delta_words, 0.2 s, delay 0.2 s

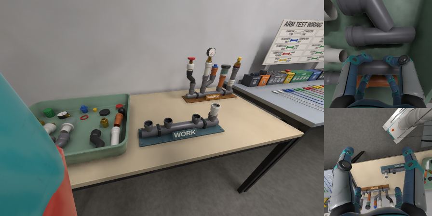R 352 -71 144, 0 100 0, -73 0 68, 126, tips 0 -73 123, 72 0 123, 0 72 123, -72 0 123. L -534 355 252, 0 100 5, 86 3 -50, 40, tips 0 25 122, 25 0 122, 0 -28 122, -29 0 122. Base. Head 43 33. Camera 397, 0 55 84, 100 0 0

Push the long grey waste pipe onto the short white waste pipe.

R right 0t500500500i500500500m500500500r500500500 L right 51 up 53 away 35 close 15t500478489i469500483m500532483r532500483 B500500500
